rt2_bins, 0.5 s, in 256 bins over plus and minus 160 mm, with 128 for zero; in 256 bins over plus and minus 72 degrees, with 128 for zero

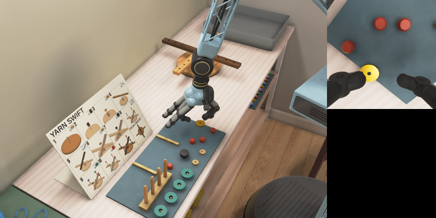R 495 320 53, 1 2 -100, 55 84 2, 47, tips 0 -36 160, 30 124 157, 0 34 163, -30 125 157. Base. Camera -171 1125 1006, 55 -52 -65, -69 -73 -1

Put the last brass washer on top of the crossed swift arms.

0 126 125 129 127 128 128 183 128 131 126 128 129 127 128 125 127 128 128 128 128 128 128
